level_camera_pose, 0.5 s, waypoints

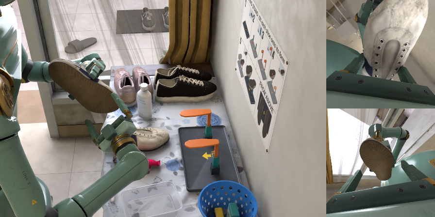R -184 770 934, -50 -26 83, -70 68 -21, 110. L -245 719 990, 1 -28 -96, 71 -67 21, 84. Base. Camera 1028, 0 63 77, 100 0 0
R454692483450474583430568479110 L439680497501472404571433521084 B500500500

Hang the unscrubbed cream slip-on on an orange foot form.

R454693483 L438680497501472404571433520074
